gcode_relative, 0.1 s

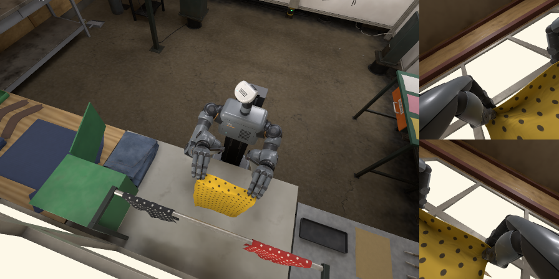R 651 -49 1536, 96 24 -17, 17 4 99, 0, tips 17 38 124, 24 49 125, 6 49 125, -13 47 121. L 638 148 1535, 98 -11 -18, -18 2 -98, 0, tips 16 -39 123, 24 -51 125, 6 -49 125, -13 -48 121. Base. Camera 922 53 2290, -49 -15 -86, -37 93 5

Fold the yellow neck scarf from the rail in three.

T1 G91 G1 X5.6 Y0.5 Z-16.6 A-0.2 B1.6 C-0.2 S0.0
T2 G91 G1 X5.6 Y0.8 Z-17.1 A0.3 B1.6 C0.2 S0.0
